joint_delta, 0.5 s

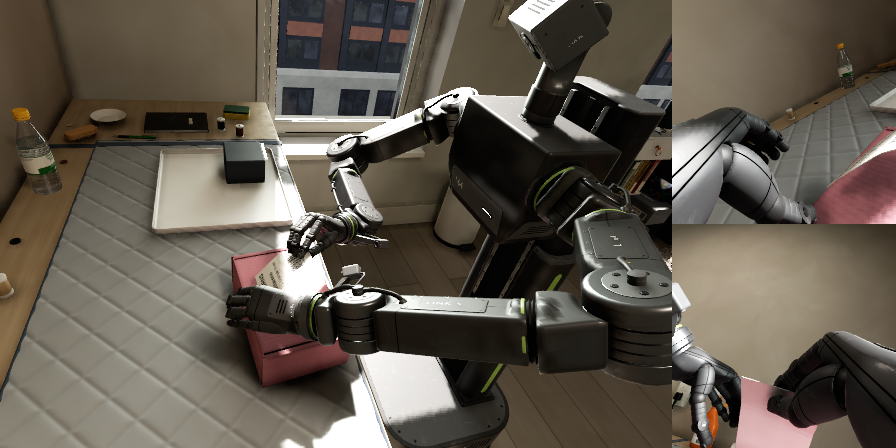R joints 55 23 -84 109 127 56 -60, 529 100 178, 71 64 -30, 45 -8 89, 0, tips 13 35 104, 17 43 106, 4 44 104, -10 44 101, -24 40 92. L joints 110 53 -131 97 -11 2 138, 614 175 138, 19 -53 -83, -89 26 -37, 53, tips 13 -7 105, 17 -73 105, 3 -73 105, -10 -73 102, -23 -75 92. Torso joints 637. Base. Camera 672 596 644, -29 -74 -60, -95 27 13

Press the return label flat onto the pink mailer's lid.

R500505501503500499501500t501508497i500493498m500496497r500501500 L500500500500500500500499t500500500i500500500m500500500r500500500l500500500 B500500500
